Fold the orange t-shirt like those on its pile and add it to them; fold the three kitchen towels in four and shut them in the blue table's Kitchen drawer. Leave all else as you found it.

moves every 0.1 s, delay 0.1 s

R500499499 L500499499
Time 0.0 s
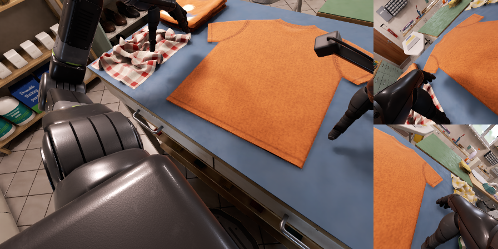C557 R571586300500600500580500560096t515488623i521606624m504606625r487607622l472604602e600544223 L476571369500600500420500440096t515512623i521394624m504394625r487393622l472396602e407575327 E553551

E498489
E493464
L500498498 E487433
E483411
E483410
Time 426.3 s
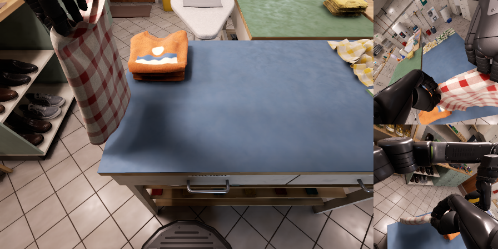C555 R456531312500600500429500570000t516543623i521557625m504555625r487551622l473553609e551499292 L456531353500600500402500478000t516459623i521444625m504443625r487448622l472446609e403525295 E500549

E503498
E519489
E542475
E558465
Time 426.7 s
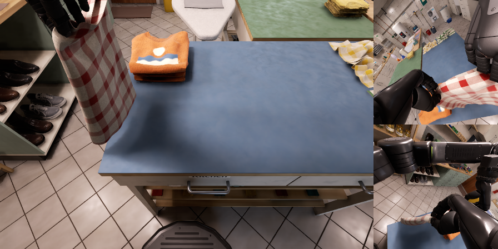C554 R458531313500600500431500573000t516543623i521557625m504555625r487551622l473553609e553500290 L460531354500600500402500482000t516459623i521444625m504443625r487448622l472446609e405526298 E502548

E555467
hold
hold
hold
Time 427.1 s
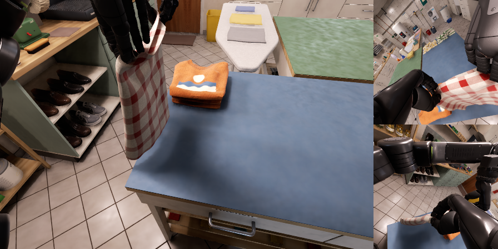C546 R476533318500600500448500585000t516543623i521557625m504555625r487551622l473553609e564502276 L486534358500600500400500502000t516459623i521444625m504443625r487448622l472446609e421528314 E514540

hold
hold
hold
hold
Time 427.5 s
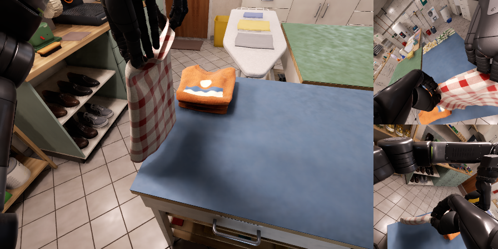C546 R477534318500600500449500586000t516543623i521557625m504555625r487551622l473553609e564502275 L487534358500600500400500503000t516459623i521444625m504443625r487448622l472446609e422529315 E514540

hold
hold
hold
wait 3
R498506499 L499505499
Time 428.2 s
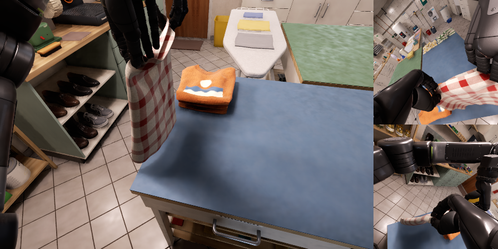C546 R477534318500600500449500586000t516543623i521557625m504555625r487551622l473553609e564502275 L487534358500600500400500503000t516459623i521444625m504443625r487448622l472446609e422529315 E514540

R496512499 L497512500
R496517500 L496517500
R498516499 L498516500
R503516498 L503515498
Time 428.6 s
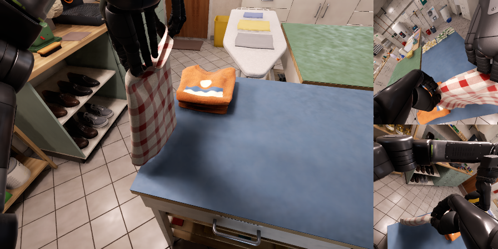C546 R476539318500600500449500586000t516543623i521557625m504555625r487551622l473553609e564504277 L486540359500600500400500503000t516459623i521444625m504443625r487448622l472446609e419532315 E514540

R508514496e509503501 L507514497
R512514495e513503500 L512514495
R515514495e516503499 L515513495
R517514495 L517514494
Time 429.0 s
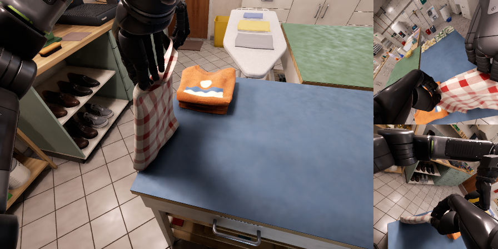C546 R479546317500600500449500586000t516543623i521557625m504555625r487551622l473553609e569506277 L490546358500600500400500503000t516459623i521444625m504443625r487448622l472446609e418536316 E514540

R518514495 L518514495
R518515494 L518515495
R517516494 L517515495
R516516494 L516516495
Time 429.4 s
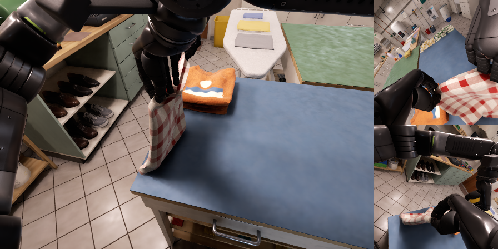C546 R486552316500600500449500586000t516543623i521557625m504555625r487551622l473553609e576508277 L496552356500600500400500503000t516459623i521444625m504443625r487448622l472446609e419539317 E514540

R516516494 L516516494
R517517494 L517517495
R517517495 L517517495
R517517495 L518517495
